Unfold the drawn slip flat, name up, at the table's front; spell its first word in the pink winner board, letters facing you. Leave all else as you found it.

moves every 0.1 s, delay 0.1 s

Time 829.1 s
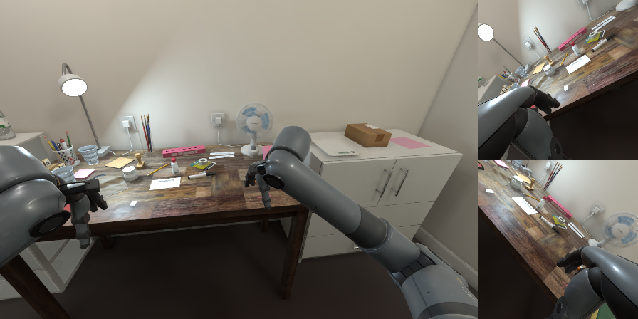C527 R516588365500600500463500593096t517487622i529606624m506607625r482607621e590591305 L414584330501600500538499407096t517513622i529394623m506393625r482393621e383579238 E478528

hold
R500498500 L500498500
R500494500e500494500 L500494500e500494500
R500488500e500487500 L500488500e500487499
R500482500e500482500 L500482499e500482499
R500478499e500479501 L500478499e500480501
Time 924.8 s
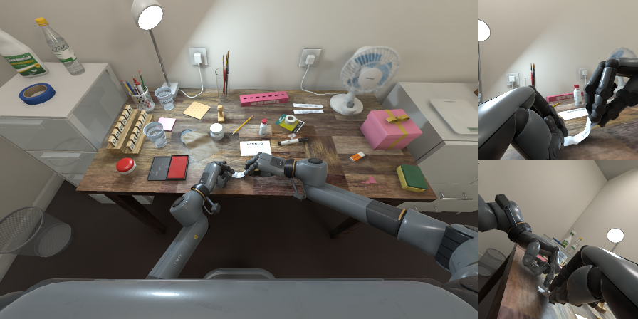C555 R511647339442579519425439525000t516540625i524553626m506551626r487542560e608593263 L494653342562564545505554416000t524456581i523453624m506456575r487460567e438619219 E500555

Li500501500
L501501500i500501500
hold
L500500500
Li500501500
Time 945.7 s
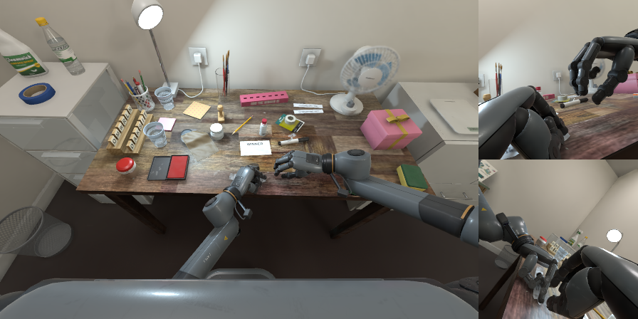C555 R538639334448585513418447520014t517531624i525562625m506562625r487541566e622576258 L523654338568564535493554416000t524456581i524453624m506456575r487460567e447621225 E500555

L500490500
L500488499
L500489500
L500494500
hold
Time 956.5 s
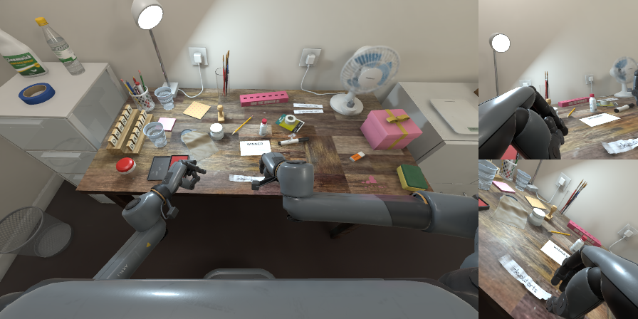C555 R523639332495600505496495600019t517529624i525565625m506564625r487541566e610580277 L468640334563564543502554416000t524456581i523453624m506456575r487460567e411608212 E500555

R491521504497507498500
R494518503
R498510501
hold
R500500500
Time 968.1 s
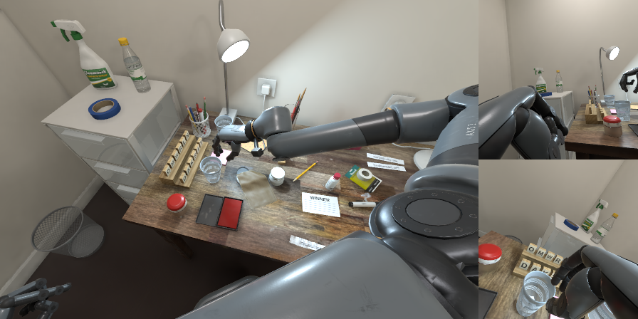C552 R484622356473596498412476541020t517528624i525565625m506564625r487541566e595550316 L405624256542565564534554423000t524456581i523453624m506456575r487460567e437573143 E478552

R468507530502492503500
R475505524502493503500e458475525 Le500500500
R482504517501495502500e455464520
R487503516501497501500e455461514
R490502516502497501500e458473510
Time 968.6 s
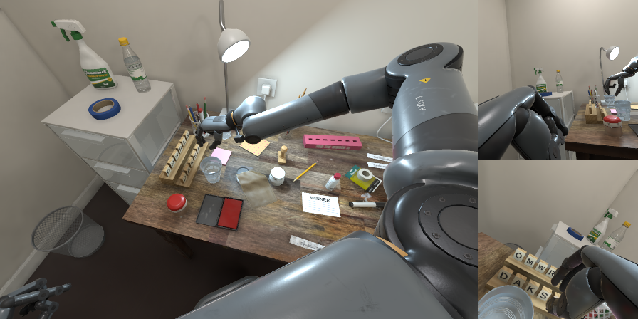C552 R470625368468595497409471530020t517528624i525565625m506564625r487541566e570535329 L405624256542565564534554423000t524456581i523453624m506456575r487460567e437573143 E478552

R486504519502497501500e460487508
R478509525502495502500e455504509
R474515526502493503500e459522508
R479524518501494502500e474534505
R488527510501497501500
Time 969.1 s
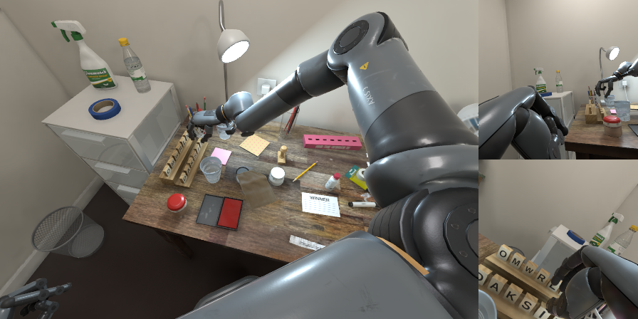C552 R460630379465594497408467520020t517528624i525565625m506564625r487541566e548539332 L405624256542565564534554423000t524456581i523453624m506456575r487460567e437573143 E478552

R496523505
R500516501
hold
R500502500
hold
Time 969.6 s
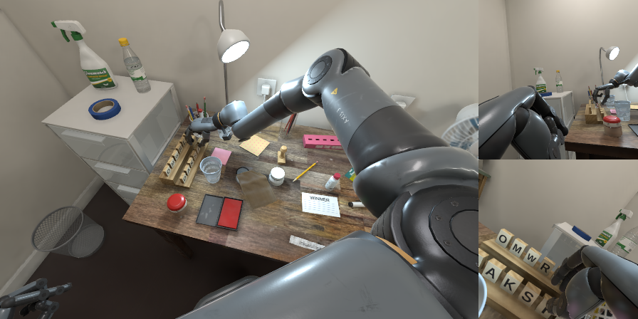C552 R458639381465594497408466519020t517528624i525565625m506564625r487541566e546547333 L405625256542565564534554423000t524456581i523453624m506456575r487460567e437573143 E478552

hold
hold
hold
R501499500
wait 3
R500505499
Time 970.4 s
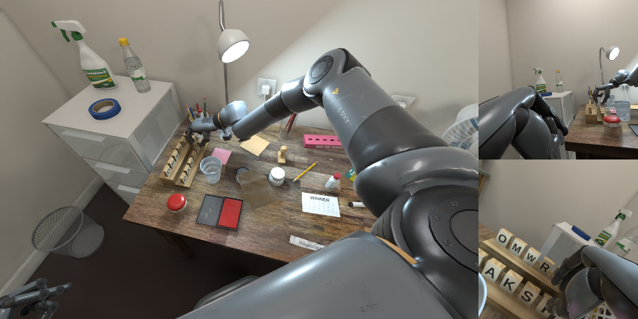C552 R458639381465594497408466519020t517528624i525565625m506564625r487541566e546547333 L405625256542565564534554423000t524456581i523453624m506456575r487460567e437573143 E478552

R500509499
R501510500
R501510501500501500500
R501510500
R500508500
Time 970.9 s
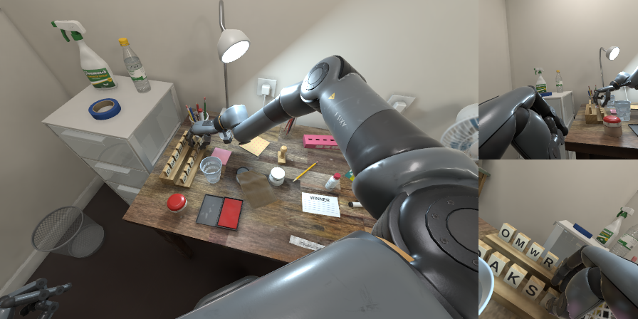C552 R458644381465594497408466520020t517528624i525565625m506564625r487541566e545551332 L405625256542565564534554423000t524456581i523453624m506456575r487460567e437573143 E478552

R500505499
R500502499
hold
hold
Rt500507500i500495500m500495500
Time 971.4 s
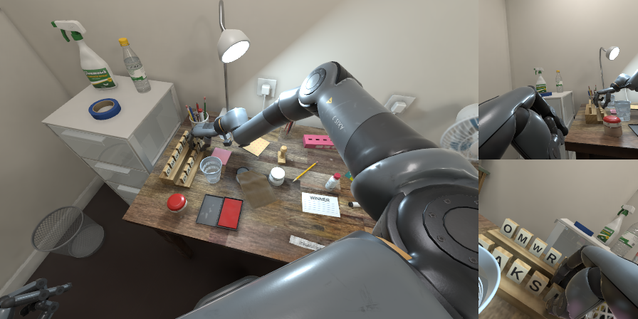C552 R458645381465594497408466520019t517529624i525565625m506564625r487541566e545552332 L405625256542565564534554423000t524456581i523453624m506456575r487460567e437573143 E478552

hold
Rt500507500i499494500m500495500
Rt500506500i499494500m500495500
Rt500504498i500498499m500499499
Rt501509497i500497498m500497498r500500498
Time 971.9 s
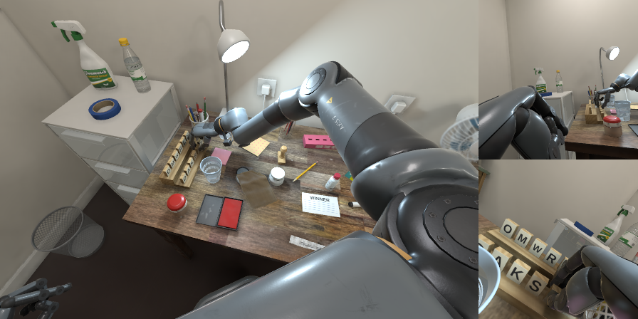C552 R458645381465594497408466520009t517534625i525559625m506559625r487541566e545552332 L405625256542565564534554423000t524456581i523453624m506456575r487460567e437573143 E478552

Rt502514495i500495497m500495497r500500497
Rt502514495i499494498
R500500500r500500497
Ri499493498m500494498r500500497
R500499500500500499500
